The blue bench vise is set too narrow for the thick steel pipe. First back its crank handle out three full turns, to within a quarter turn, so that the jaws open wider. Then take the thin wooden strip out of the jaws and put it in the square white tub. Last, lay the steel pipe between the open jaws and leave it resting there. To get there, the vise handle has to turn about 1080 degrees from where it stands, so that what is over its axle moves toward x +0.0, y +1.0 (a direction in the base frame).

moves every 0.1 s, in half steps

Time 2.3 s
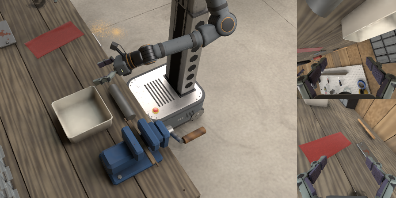C555 R377762572477559422405468505106e462724653 L452761456410543492497476403106e577726494

R501498501 L501498501
L507498499493504496500
L514500495482512487500
L524500488468520478500
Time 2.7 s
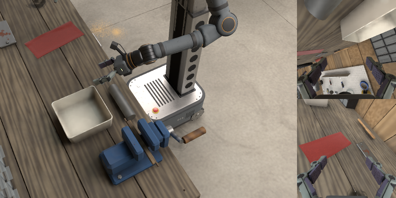C555 R376762572477559422405469505106e462724653 L453761456412547493492470405106e578725492

L532502484457528469500
L537502479452534463500
L543502476449536460500
L549502473448538459500
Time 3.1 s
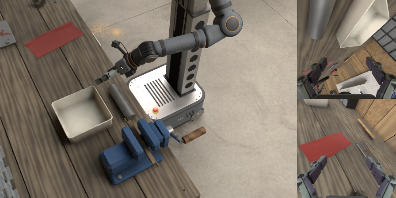C555 R376762572477559422405469505106e462724653 L460762452422563494465449421106e580719485

L555502471449538457500
L560502468452540457500
L562500467453540456500
L565502464455542455500
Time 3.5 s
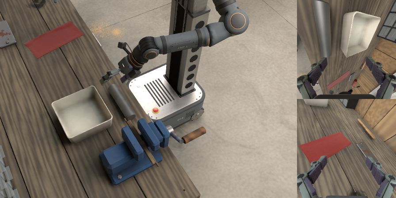C555 R376762572477559422405469505106e462724653 L470763446439578489435443450106e582709476

L568502461455542455500
L571502458458542455500
L573502458460542452500
L578500457462542451500
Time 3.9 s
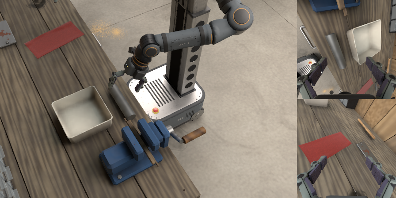C555 R376762572477559422405469505106e462724653 L481763439458589481412455483106e583701470

L579500456463542449500
L583500455465542448500
L585502453466542447500
L588500450468542445500
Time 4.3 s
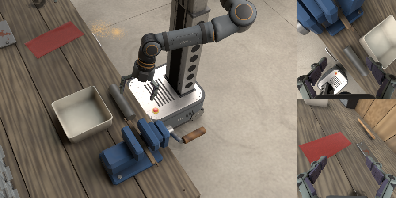C555 R376762572477559422405469505106e462724653 L495764430480593470402484515106e584694467

L589500449469540444500
L592500449472540441500
L594500448474538440500
L598500446475538438500
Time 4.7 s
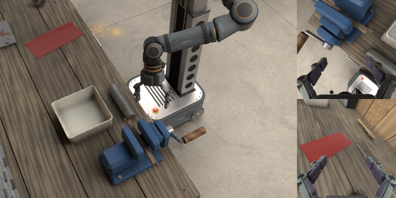C555 R376762572477559422405469505106e462724653 L510764421503590456410522538106e584691466

L599500445475536438500
L604498444475536436500
L604498444478534433500
L605498442481530433500
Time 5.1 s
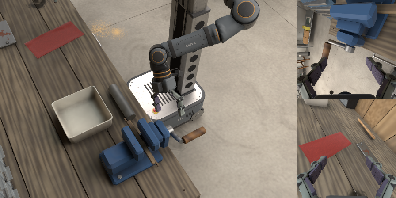C555 R376762572477559422405469505106e462724653 L527764411524577441436558550106e586691467

L607498441481528433500
L598498446484524439500
L582498459486518450500
L555498473491510467500
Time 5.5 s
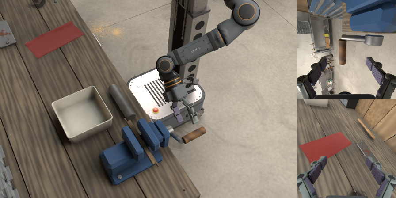C555 R377762572477559422405468505106e462724653 L542764401539560430467580550106e588694470

hold
hold
L503498503499500499500
hold
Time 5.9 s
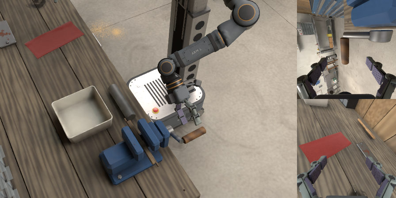C555 R376762572477559422405469505106e462724653 L544764400541557429471582549106e588696471

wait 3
L503498503
hold
L503496503
L503496503
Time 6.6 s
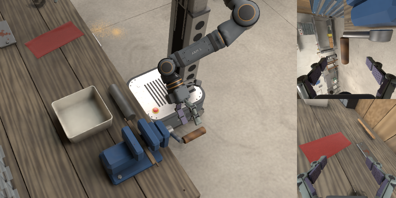C555 R376762572477559422405469505106e462724653 L545764400541557429471582549106e588696471

hold
hold
L504498499500500500478
L515506486
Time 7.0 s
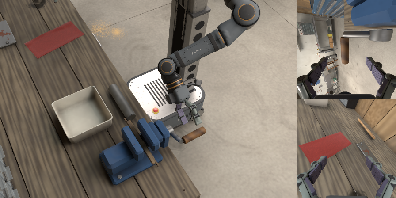C555 R376762572477559422405468505106e462724653 L545764400541557429471582549106e588696471

L526516470500500500460
L538532450500500500463
L544544436500500500460
L546552429
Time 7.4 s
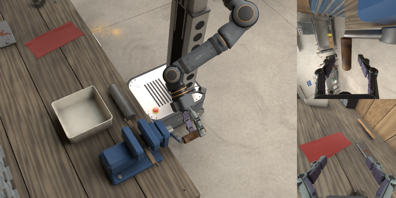C555 R376762572477559422405469505106e462724653 L550769393542557429471582549060e587699472

L543554432500502500482
R501498501 L536546445
L527534461
L516518479
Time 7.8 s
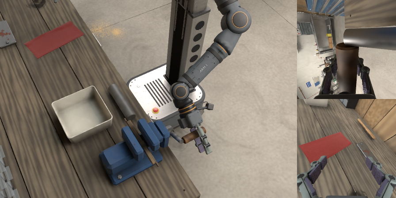C555 R377762572477559423405468505106e462724653 L557777382542558430471582550042e583707475

hold
L501500499
L501498501499500501470
hold
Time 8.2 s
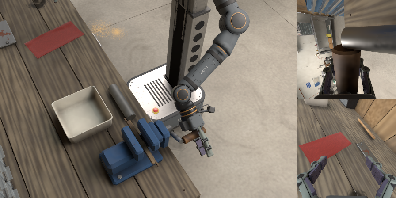C555 R377762572477559422405468505106e462724653 L558778381541557429471582550042e582709475

hold
hold
hold
hold
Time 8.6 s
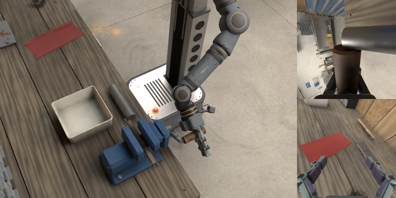C555 R377762572477559422405468505106e462724653 L558778381541557429471582549013e582708475

hold
hold
L507518490
L515544481
L515578481
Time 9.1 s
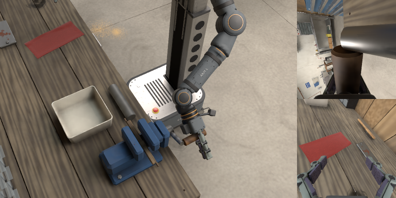C555 R377762572477559422405468505106e462724653 L559783378541557429471582549012e580711476

L507602490
L494616514
L479614539
L463600565
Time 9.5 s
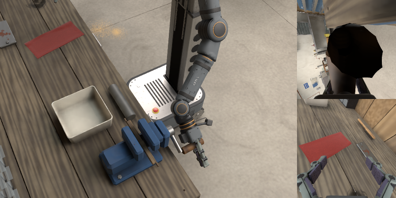C555 R376762572477559423405468505106e462724653 L558802380541557429471582549013e566722480

L452582586
L440556606
L434528620
L432496624
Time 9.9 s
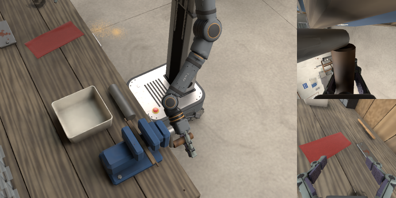C555 R377762572477559423405468505106e462724653 L548811397541558429471582550013e562729489

L434470622
L441444610
L450426593
L462404568
